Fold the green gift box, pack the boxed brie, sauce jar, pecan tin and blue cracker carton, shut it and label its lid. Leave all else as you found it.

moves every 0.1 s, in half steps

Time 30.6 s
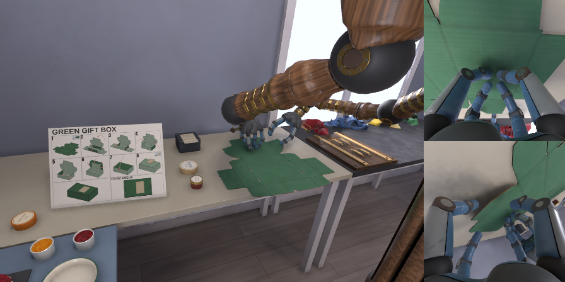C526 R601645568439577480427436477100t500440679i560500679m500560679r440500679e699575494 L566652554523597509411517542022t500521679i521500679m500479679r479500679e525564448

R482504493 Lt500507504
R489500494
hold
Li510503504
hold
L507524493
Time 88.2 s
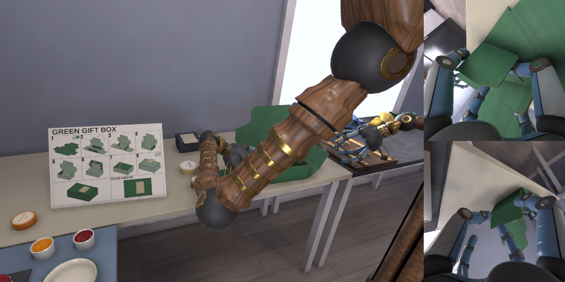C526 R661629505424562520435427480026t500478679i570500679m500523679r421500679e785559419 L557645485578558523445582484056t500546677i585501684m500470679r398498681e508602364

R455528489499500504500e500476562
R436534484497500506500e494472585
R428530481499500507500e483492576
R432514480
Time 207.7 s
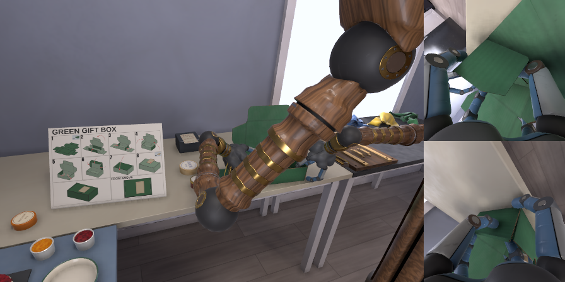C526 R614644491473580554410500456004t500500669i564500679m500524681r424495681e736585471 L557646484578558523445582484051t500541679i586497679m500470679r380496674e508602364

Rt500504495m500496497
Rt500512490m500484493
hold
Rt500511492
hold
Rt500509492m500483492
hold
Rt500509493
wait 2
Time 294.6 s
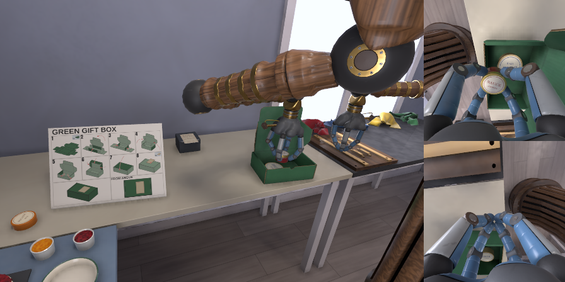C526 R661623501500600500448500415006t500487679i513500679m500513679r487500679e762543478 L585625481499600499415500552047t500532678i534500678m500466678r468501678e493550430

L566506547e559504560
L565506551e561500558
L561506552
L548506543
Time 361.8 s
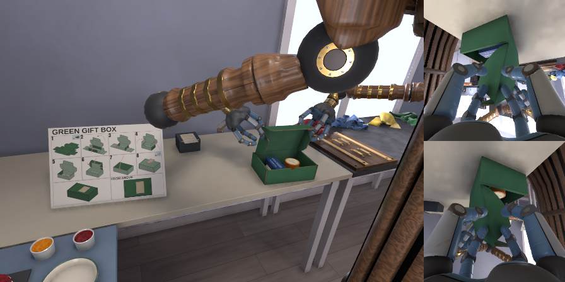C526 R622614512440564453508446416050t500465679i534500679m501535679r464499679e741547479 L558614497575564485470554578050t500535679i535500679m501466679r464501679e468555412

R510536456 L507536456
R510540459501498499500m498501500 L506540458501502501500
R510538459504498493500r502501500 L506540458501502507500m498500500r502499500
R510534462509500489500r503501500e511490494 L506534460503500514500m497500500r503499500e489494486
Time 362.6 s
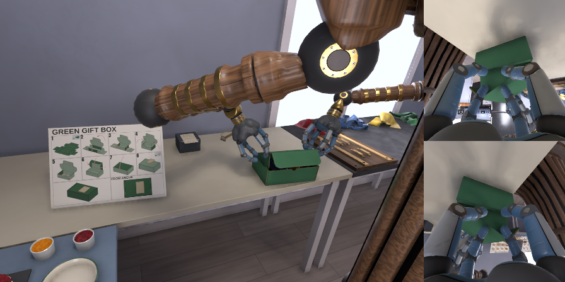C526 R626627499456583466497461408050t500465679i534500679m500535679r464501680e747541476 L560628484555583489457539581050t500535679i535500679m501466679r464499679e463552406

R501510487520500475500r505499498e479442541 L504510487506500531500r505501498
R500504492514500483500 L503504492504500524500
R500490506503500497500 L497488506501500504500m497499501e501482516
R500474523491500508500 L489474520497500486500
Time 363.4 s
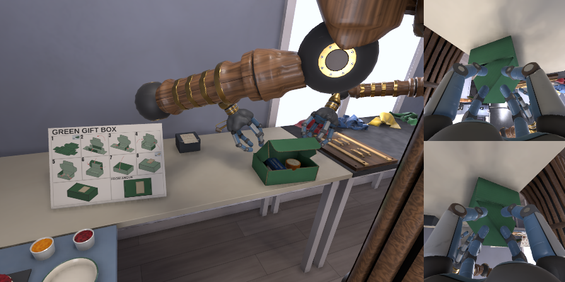C526 R626620512450577459503455411051t500465679i534500679m500535679r468499678e744539480 L554617494561579489458543580051t500535679i535500679m498465679r466500679e463548409

R470498572489492511500e432530548 L500438523507486507500e489460508
R445512566496486504500e406524565 L523440509511482520500e484438513
R426522556500486503500e394524566 L535446499513480524500m501500500
R421532545500488503500r499500500e391520561 L544454493511480525500
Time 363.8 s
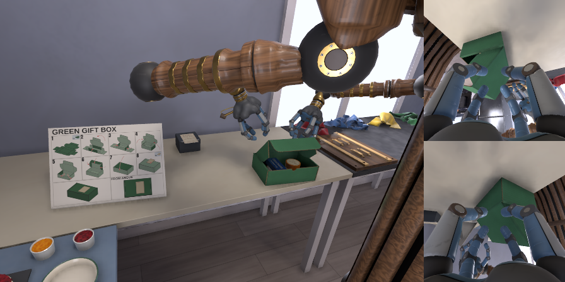C526 R614624526451572451513451414050t500465679i534500679m500535679r466500679e726545491 L559605497549587503442530576051t500535679i535500679m500465679r465500679e460535412

R419540535500488503500 L551462492513480527500
R421546528501488501500 L557468489513480527500
R425556518500488500500 L559474483511480525500
R434562513500488500500e388532524 L562480480511482525500
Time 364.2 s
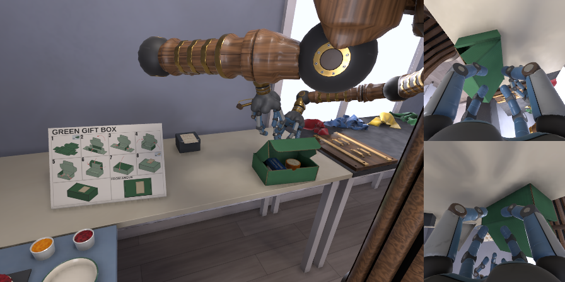C526 R597635532456571445523449417050t500465679i534500679m500535679r465500679e702551500 L571599495528594517427509568051t500535679i535500679m500465679r465500679e464520423

R448560507501490501500e404528514 L564486479513482527500
R466550503501494501500e428526504 L565488478513480527500
R484528499503498500500e460514503 L567490473513480527500
R497508497 L565494472511480525500
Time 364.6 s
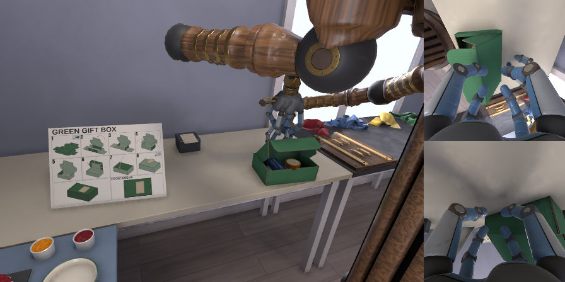C526 R591644533458570443527449418050t500465679i534500679m500535679r465500679e687556502 L584597491505596529418487556051t500535679i535500679m500465679r465500679e479511442

L557498475510484521500
L542500477508488517500
L520500486504494510500
hold
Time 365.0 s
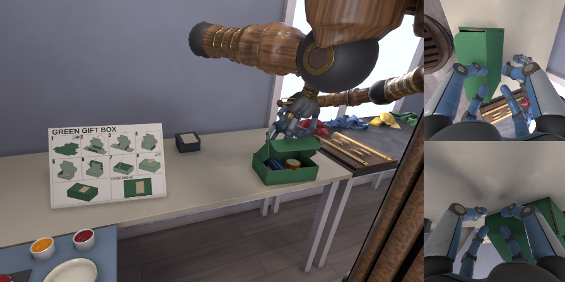C526 R591644533458571443527450418050t500465679i534500679m500535679r465500679e688556502 L592597488492594534416476549051t500535679i535500679m500465679r465500679e495510454

L497500497500500500500
hold
L500498497
hold
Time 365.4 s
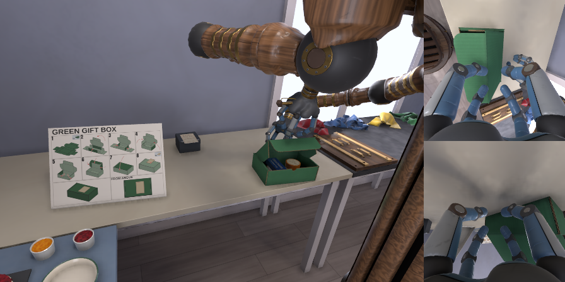C526 R591644533458571443527450418050t500465679i534500679m500535679r465500679e688556502 L591597488492594534416476549051t500535679i535500679m500465679r465500679e496510454

hold
R501498496
hold
hold
hold
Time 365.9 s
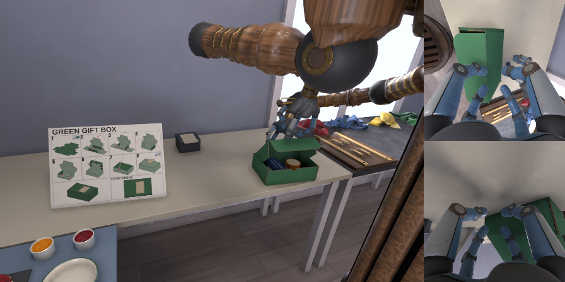C526 R591644533458571443527450418050t500465679i534500679m500535679r465500679e688556502 L591597488492594534416476549051t500535679i535500679m500465679r465500679e496510454

R499500482 L500510489t500505500i506500500m500495500r494500500
R499502467 L503520480
R499504462 L506526475
R499504465 L509532472i502500500r498500500
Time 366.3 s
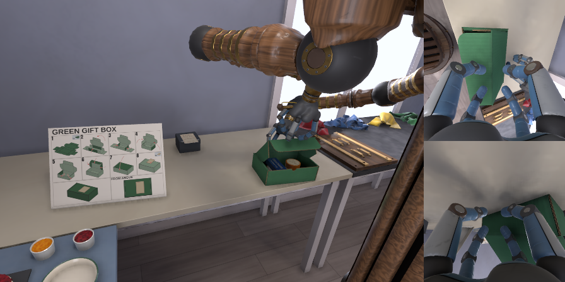C526 R591645528458571443527450418050t500465679i534500679m500535679r465500679e692558500 L592601484492594534416476549059t500540679i540500679m500461679r460500679e496513455

R500502477 L506538472504500501500
R499500490 L504540476511500503500
Rm501501500 L503542480520500506500
L501542484527500507500e531524517
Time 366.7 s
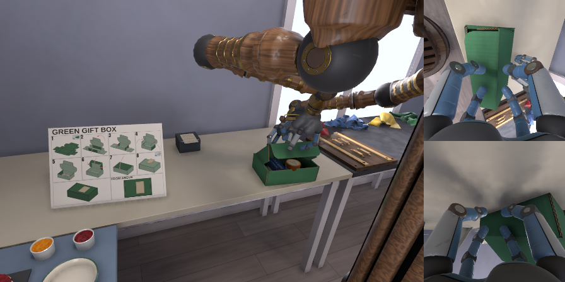C526 R591645525458571443527450418049t500465679i534500679m499534679r465500679e694558499 L593610480490591541417470546060t500540679i540500679m500460678r460500679e500519457

L500538489533500507500m500499501e541526518
Rm501502500 L500536492533500507500e541538516
L499540496523500506500m499499501e533538510
Rm501503500 L497544500514500503500
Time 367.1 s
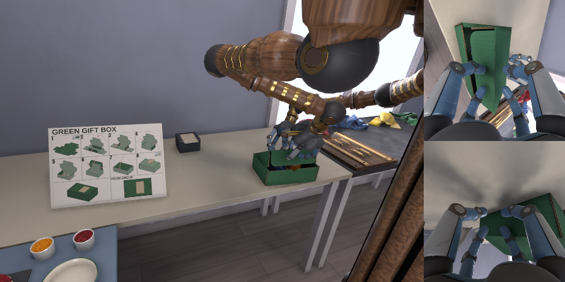C526 R591645525458571443527450418049t500465679i534500679m500533678r465500679e693558499 L594618479487579559419457539061t500540679i540500679m501460679r460500679e509526460

L497546494514498503500
L501542484516498504500m498500500
Rm501503501 L503532480499500501500
L503520480480500497500
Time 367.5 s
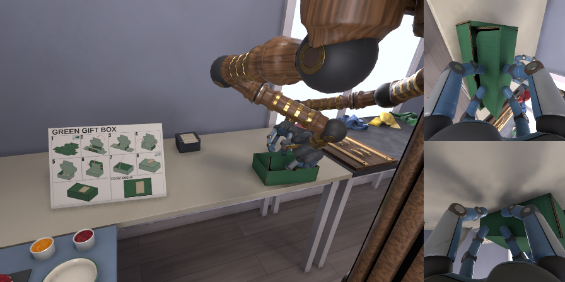C526 R591646525458571443527450418049t500465679i534500679m500534678r465500679e693558500 L594627476485576564419454536063t500541679i541500679m501458679r459501679e513535461

Rm501503502 L503512483470500493500
L501508484466500491500t500499499m498502499r502498499
Rm501503501 L500506489463500491500e460476486
L500506494463500491500m501501500r504497499
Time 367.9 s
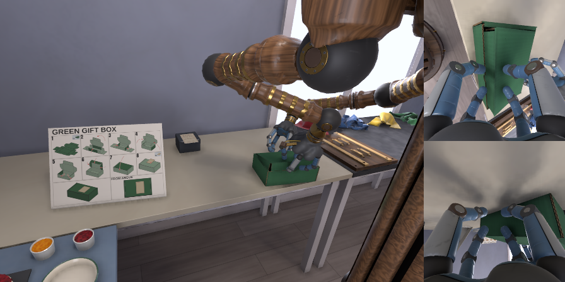C526 R591646525458571443527450418052t500465679i534500679m500536679r465500679e694558499 L595630473489589544417468546061t500540679i541500679m499460679r458502679e506532458

Rm501501500 L500506497463500491500
L499506496463500491500r504497499
L499506496463500491500
Rm501500500 L499508499466500491500
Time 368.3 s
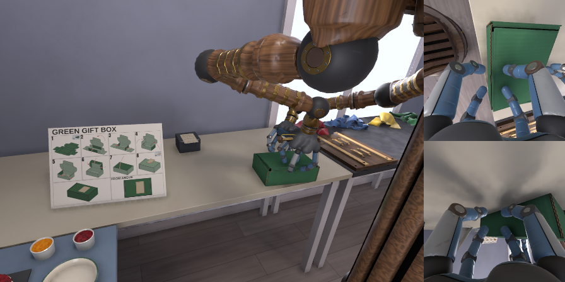C526 R591646525458571443527450418052t500465679i534500679m500536679r465500679e694558499 L595632472495598517415487552060t500540678i541500679m500460679r460500679e500530455

L500510500472502491500r502498500
L499512499477502494500
Rm501499500 L499508499487500496500
Lr499500500
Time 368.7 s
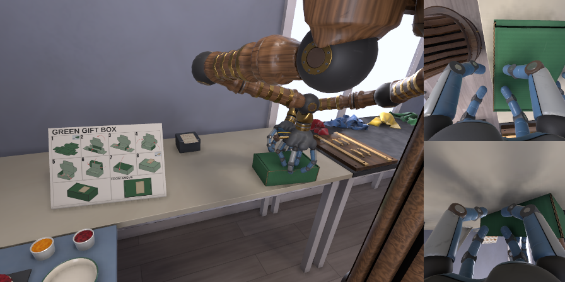C526 R591646525458571443527450418052t500465679i534500679m500536679r465500679e694558499 L595634472500600501415500553061t500540678i541500679m500460679r462498678e498531453

Lt500500501
Rm501499500 Lr498501500
Lt500501501r499501501
Rm501499500
Lr499501500
R497500497
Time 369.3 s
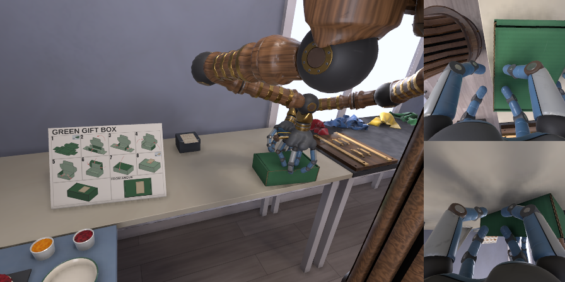C526 R591646525458571443527450418050t500465679i534500679m500535679r465500679e694558499 L595634471500600501415500553061t500540679i541500679m500460679r460499679e498532453

hold
Lt500501500
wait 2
R506484520t500506500i493500500m500494500r506500500e487486510 L497474497t500494500i495500500m500506500r505500500
R515470538501504499500t500511500i488500500m500488500r512500500e491474514 L492450500501500501500t500489500i489500500m500511500r511500500e490464501
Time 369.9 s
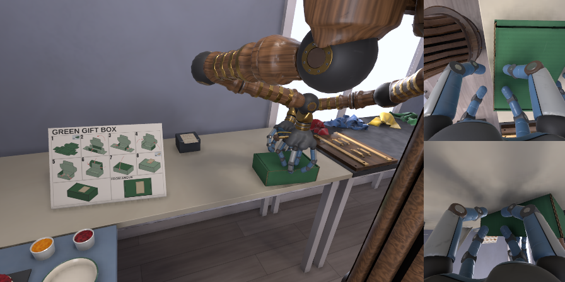C526 R592645527458571443527450418048t500466679i533500679m501534679r466500679e693557500 L595632471500600501415500553059t500539679i540500679m500461679r460500679e497530453

R547458527506510492500t500512500i487500500m499487500r513500500e540464506 L462452513513498504500t500494500i495500500m500504500r505500500e473454490
R581454502510514484500t500504498i493500497m499493497r507500497e589456490 L429470525524498507500t500492496i487500495m500513494r513500495
R596452486513518482500t500514493i479500489m500479489r521500489e610448480 L412482531530498510500t500498500i498500500m500503500r502500500
R596456472514520480500t500502499i496500498m500497498r503500498e609438476 L407488534533498510500t500497499i495500499m500505499r504500499
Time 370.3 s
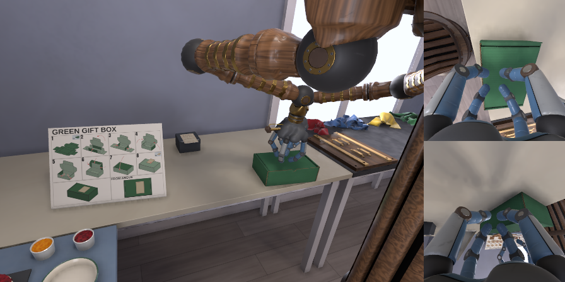C526 R607636530460578453513454412021t500478677i518500676m500519676r481500676e711547499 L582625478495599516415487551037t500529677i528500676m500473676r472500676e489521449

R593462463513522479500t500510496i486500493m500486494r514500494e600438471 L404494537533498510500t500488495i483500492m500517492r517500492
R591468458513522476500t500515491i478500486m500479486r521500486e591436466 L404494537533496510500t500500501i501500501m500500501r499500501
R585472449513522476500t500520487i473500480m500472480r527500480e579430466 L404494537534496511500t500498500i497500499m500503499r503500499
R581476442513524476500t500492505i512501506m500510506r489501506e572424465 L404494537535498510500t500492497i489500495m500511495r511500495
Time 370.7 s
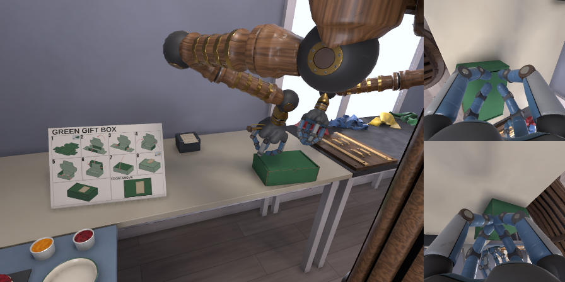C526 R628629522467589469489464407003t500487673i508499672m500510672r491499671e734531490 L560623487487591540416469544029t500526677i524500676m500477676r476500676e476516439

R577480438513524476500t500491505i510501506m500509505r490501506e558426468 L404492537535498510500t500503502i505500503m500494503r496500503
R572484437514522475500t500493504i508500505m499508504r492500505e547430470 L405494535534496511500
R568486435514522475500t500497502i507500503m499507503r493500503e534436475 L405494538534496511500i512500506
R564488437513524476500t500503498i497500498m500496498r503500498e528442477 L405494538535496510500r495500502
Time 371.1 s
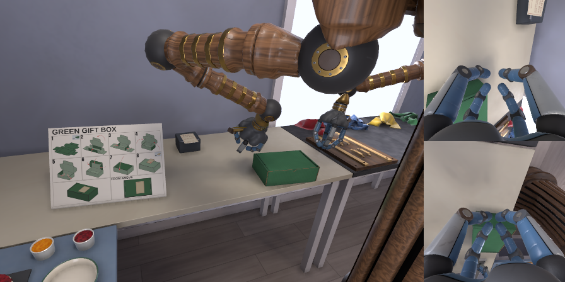C526 R645626508480597485466479408020t500479678i518499677m499518677r482499677e747514482 L539621496480577561418453532035t500528679i527500678m500473678r473500678e466516427

R564490439513524476500t500509496i488501494m501487494r512501494 L404496537534498509500
R562490441514522475500t500510495i485501492m501485492r514501492 L404496537533498510500
R552488453513518479500t500506497i490501495m500490495r510501495 L405494538535496510500
R541490468509514483500t500493504i510501505m500510505r490501505 L405496538535496510500
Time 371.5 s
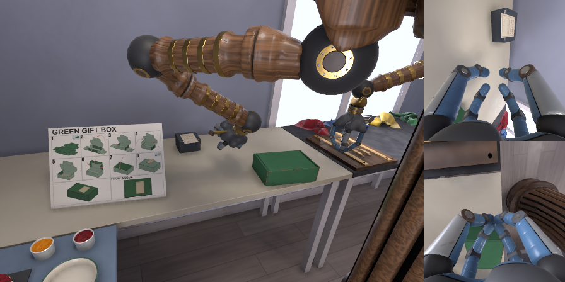C526 R659623497496600499449497414005t500486675i511499674m500511674r489499673e752505476 L518619506474558577421441517037t500528679i529500679m500472679r472500679e458521414

R521496482504508490500i511500505r490500505 L405498538535498510500e475552435
Ri509501505r491501505 L404496539535498510500e476566425
R500500497499500499500i504500502r496500502 L402498538535498510500e483584418
L407498537534498511500e492588424
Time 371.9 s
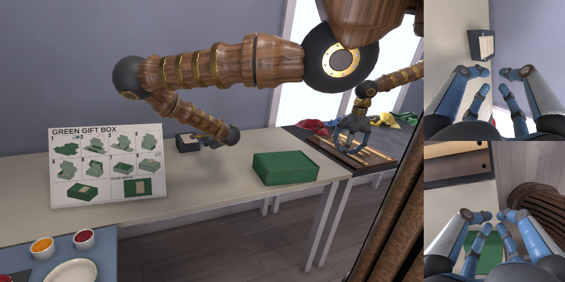C526 R662623495500600501445500416021t500479679i521500679m500520679r480500679e753504476 L496618515468534589426433499037t500528679i529500679m500472679r472500679e453533398

L422496530528498509500
L441496522523498506500
L467498513514498503500
L492500503
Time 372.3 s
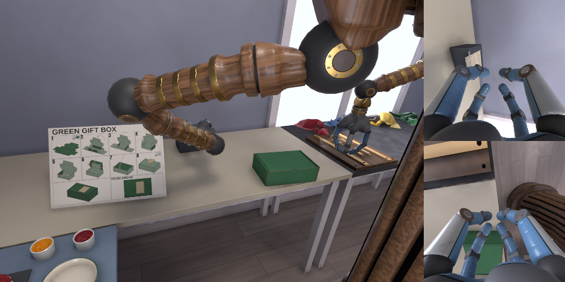C526 R662623495500600500445500416022t500479679i521500679m500521679r479500679e753503476 L483617521466518592429430487037t500528679i529500679m500471679r472500679e453543391

L500498500501500501500
hold
hold
R499498499
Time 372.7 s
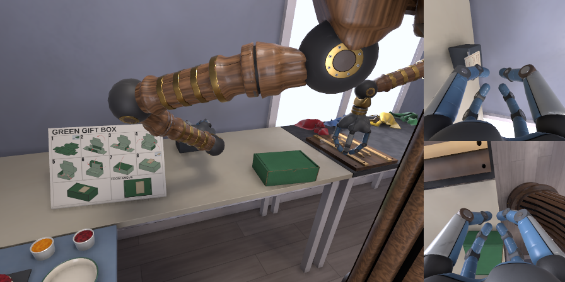C526 R662623495500600500445500416022t500479679i521500679m500521679r479500679e753503476 L483617521466517592430430487037t500528679i529500679m500471679r472500679e453543391

L500510497
L500530497
L501550496e516548493
L501568496e524576479
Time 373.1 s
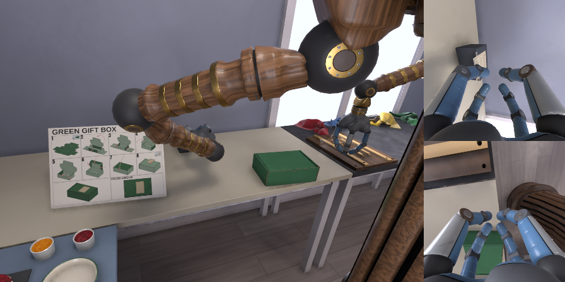C526 R662623495500600500445500416022t500479679i521500679m500521679r479500679e752503476 L483625521466517592430430487037t500528679i529500679m500471679r472500679e455549390

L499570496e527572485
L500558500e524548501
L497542508e520528514
L493530518e516518521
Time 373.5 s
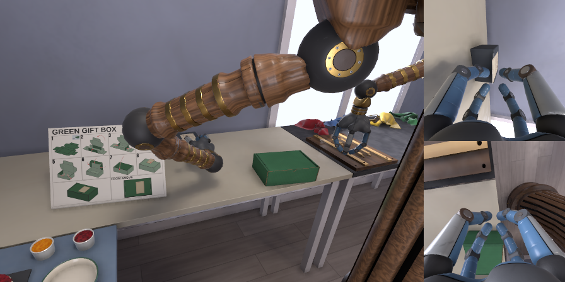C526 R662623495500600500445500416022t500479679i521500679m500521679r479500679e752503476 L482637522466517592430430487037t500528679i529500679m500471679r472500679e460560389

L490518524e513510524
L490506527
L489498528
L489498525
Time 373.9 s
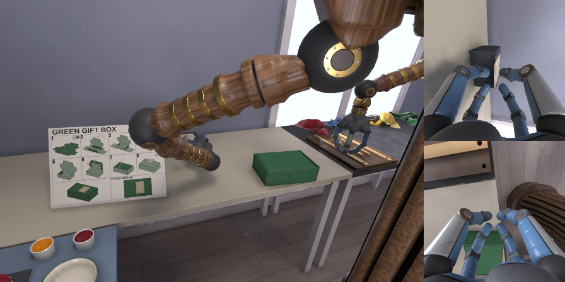C526 R662623495500600500445500416022t500479679i521500679m500521679r479500679e752503476 L480639529466517592430430487037t500528679i529500679m500471679r472500679e462562393

L491498520
L494498517
L496498510
L497498503
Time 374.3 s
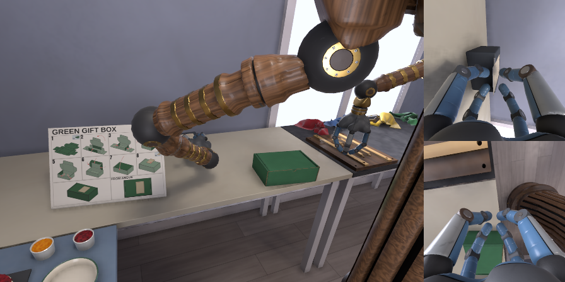C526 R662623495500600500445500416022t500479679i521500679m500521679r479500679e752503476 L478639533466517592430430487037t500528679i529500679m500471679r472500679e463562396

L499498499
hold
hold
R483494503497500508500 Lt500494500i495500500m500505500r505500500
R463492506497500517500
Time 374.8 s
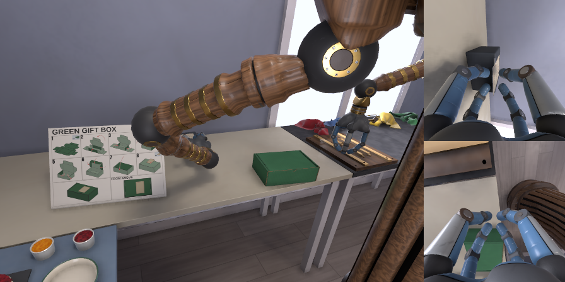C526 R659622496496600499446497416022t500479679i521500679m500521679r479500679e753504476 L478639533466517592430430487033t500526679i527500679m500473679r473500679e463562396

R446490508496500524500 Lt500494500i495500500m500505500r505500500
R435486511493500530500 Lt500494500i494500500m500506500r505500500
R434484513494500531500 Lt500494500i495500500m500505500r505500500
R431486513494500531500 Lt500494500i494500500m500506500r505500500
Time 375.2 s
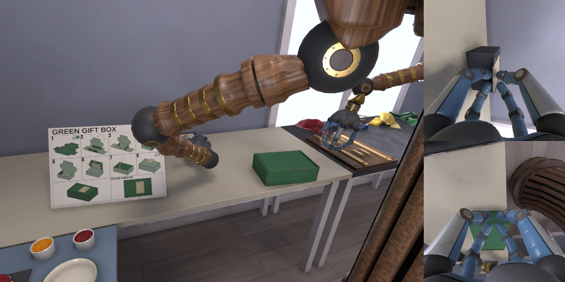C526 R645620498475597494448482417022t500479679i521500679m500521679r479500679e755511474 L478639533466517592430430487019t500518679i521500679m500480679r479500679e463562396

R431486513493500533500 Lt500494500i494500500m500506500r506500500
R431486513494500534500e501554493 L500498497501500499500t500494500i494500500m500506500r506500500
R431488513494500534500e497560494 Lt500494499i494500499m500506499r506500499
R431488513494500534500e494566494 Lt500494499i494500499m500507499r506500499
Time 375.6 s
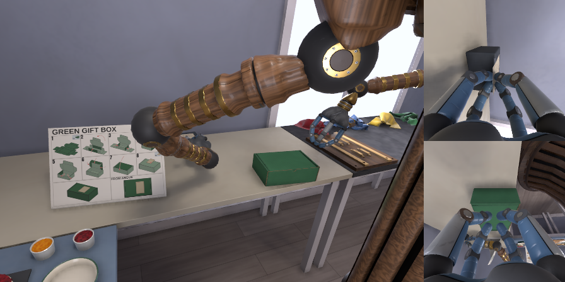C526 R628617501452587489455465418022t500479679i521500679m500521679r479500679e755522473 L478639532466517592429431487006t500512679i515500679m500486679r486500679e463562396

R431486513493500533500 Lt500499499i494500499m500506499r506500499
R432486511494500531500 Li499500499m500501499r505500500
R442490510496500527500 Lr504500500
R456494507496500521500 Lt500491496i491500495m500510495r508500495
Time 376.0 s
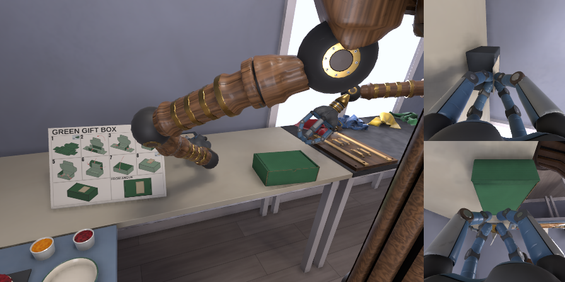C526 R613614504435574485464452420022t500479679i521500679m500521679r479500679e752537472 L478639533466517592429431487006t500512679i514500679m501487679r488500680e463562396

R477494503499500513500 Lt500486493i482500490m499518490r516500489
Lt500482490i476500486m499525485r522500484
hold
L501498499i479500487m500522486
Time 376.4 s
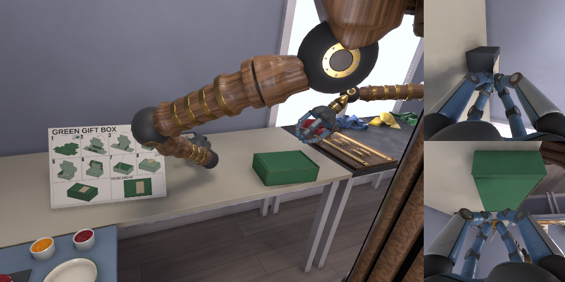C526 R612613504432572485466451420022t500479679i521500679m500521679r479500679e752541471 L478639533466517592429431487001t500510679i511500678m500489679r489500678e463562396

L501490499
L501476496
L503458494
L506444492e480464497
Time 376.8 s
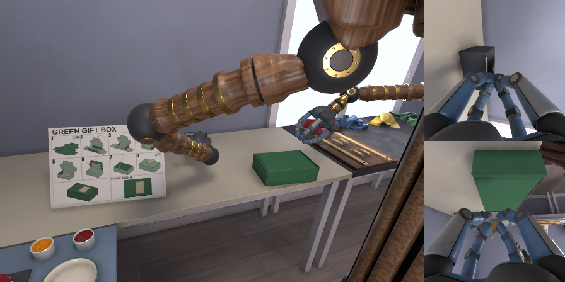C526 R612613504432572485466451420022t500479679i521500679m500521679r479500679e752541471 L479633532466517592429431487001t500510679i511500678m500489679r489499678e461559395

L518440484e482462499
L540448477497502500500
L565468469496502499500
L588486461496502499500
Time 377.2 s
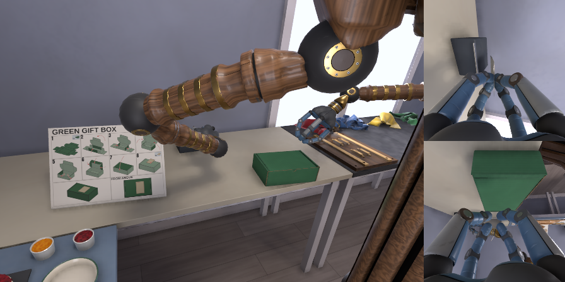C526 R612613504432572485466451420022t500479679i521500679m500521679r479500679e752541470 L490624526467520592428431490001t500510679i511500678m500489679r489499678e458552393

L598492459494502500500
L599492458493504499500
L599492458494504497500e514514520
L598490459496502499500
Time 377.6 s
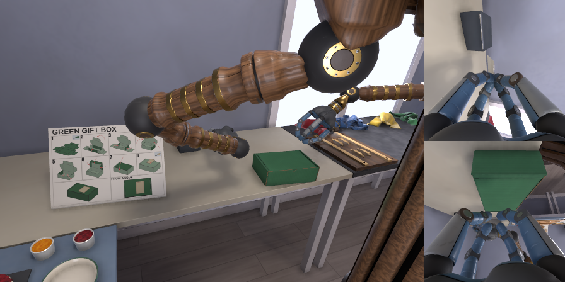C526 R612613504432572485466451420022t500479679i521500679m500521679r479500679e751541471 L512622517470525592427431495001t500510679i511500678m500489679r489499678e460555395

L598490459494502497500
L599490458494504497500
L599490458494504500500
L598490459494502500500
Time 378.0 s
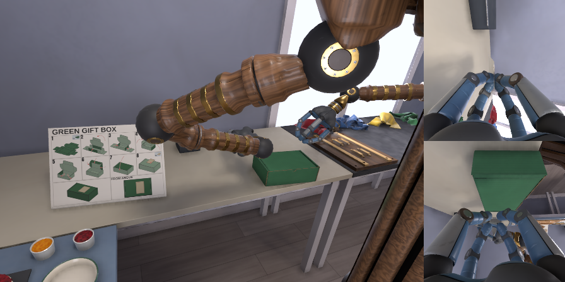C526 R612613504432572485466451420022t500479679i521500679m500521679r479500679e751541471 L534620508472530591427432500001t500510679i511500678m500489679r489499678e465561400

L598490459494502497500
L598490459494504497500
L598492459494504497500t500484490i480501488m500521487e547538538
L596492458494502497500
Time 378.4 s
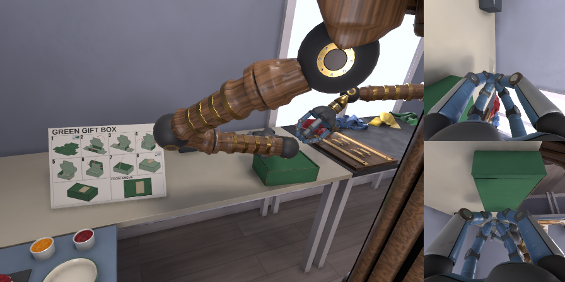C526 R612613504432572485466451420022t500479679i521500679m500521679r479500679e751541471 L556618499475535590425434506001t500510679i511500678m500489679r489499678e474570407

L596492458493502499500
L596494458493504499500
L596496458496504499500
L596498458496502499500
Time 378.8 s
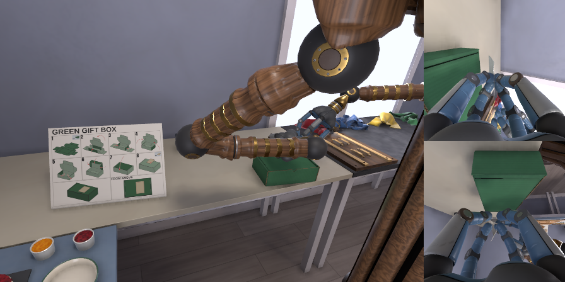C526 R612613504432572485466451420022t500479679i521500679m500521679r479500679e751541471 L578618490478540589425435511001t500510679i511500678m500489679r489499678e489581415

L598500456494502497500
L593500458494504497500
L578502465496504499500e571546500
L558502473496502499500e558552473
